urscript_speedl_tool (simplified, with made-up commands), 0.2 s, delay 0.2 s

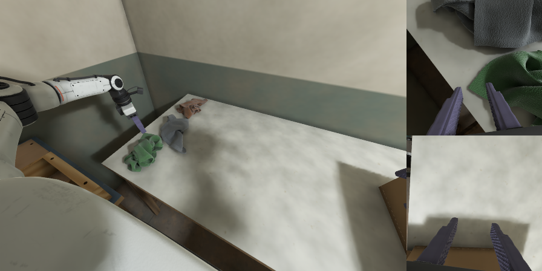R 419 267 116, 8 98 16, 46 -18 87, 60. L -332 486 549, 12 99 8, 56 0 -83, 43. Base. Head 26 45. Camera 1338, 0 70 71, 100 0 0

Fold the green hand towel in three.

right: speedl(in_tool([0.000, 0.000, 0.000, 0.00, 0.00, 0.00]), a=5)
right: rq_move(135)
left: speedl(in_tool([0.000, -0.002, 0.026, 0.02, -0.14, 0.00]), a=5)
left: rq_move(169)
set_base([0.000, 0.000, 0.00])
set_head([0.00, 0.00])
